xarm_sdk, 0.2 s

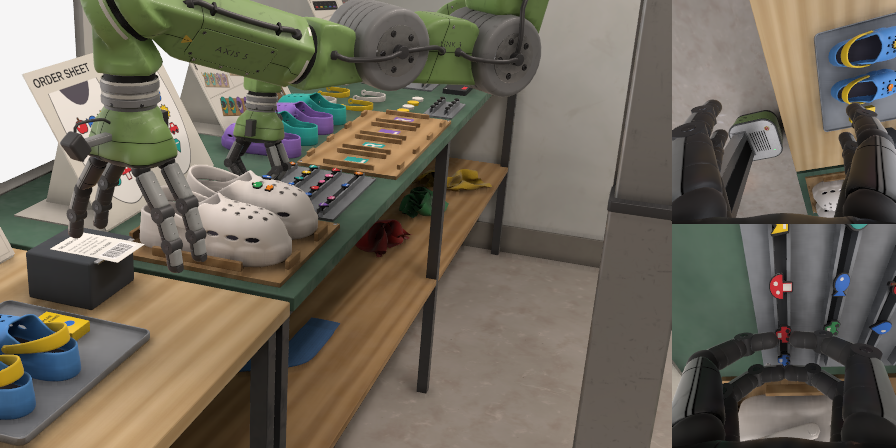R 603 -184 18, 0 14 -99, -100 1 0, 10, tips 18 -13 130, 18 13 131, -18 6 127, -18 -6 127. L 415 593 227, 0 0 -100, 97 -26 0, 126, tips 18 74 147, 18 -74 147, -18 -74 147, -18 74 147. Base. Camera -87 1448 626, 28 -89 -36, -95 -32 4
right.set_servo_cartesian([603.3, -183.6, 17.9, -179.9, 8.2, -90.8])
right.set_gripper_position(66)
right.move_thumb(18.1, -12.8, 130.5)
right.move_index(18.4, 13.1, 130.6)
right.move_middle(-18.4, 6.5, 126.8)
right.move_ring(-18.4, -6.1, 126.9)
left.set_servo_cartesian([414.6, 593.4, 227.0, 180.0, 0.3, 74.8])
left.set_gripper_position(850)
left.move_thumb(18.4, 74.0, 146.6)
left.move_index(18.4, -74.1, 146.5)
left.move_middle(-18.4, -74.1, 146.5)
left.move_ring(-18.4, 74.1, 146.5)
base.move(0.0, 0.0, 0.0)

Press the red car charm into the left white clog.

right.set_servo_cartesian([596.9, -176.1, 51.1, -179.2, 8.7, -90.7])
right.set_gripper_position(0)
right.move_thumb(18.2, -3.9, 125.3)
right.move_index(18.4, -0.9, 123.5)
right.move_middle(-18.4, 1.6, 124.1)
right.move_ring(-18.4, 0.0, 124.4)
left.set_servo_cartesian([414.2, 593.6, 227.1, 180.0, 0.3, 74.8])
base.move(-0.1, -0.1, 0.0)
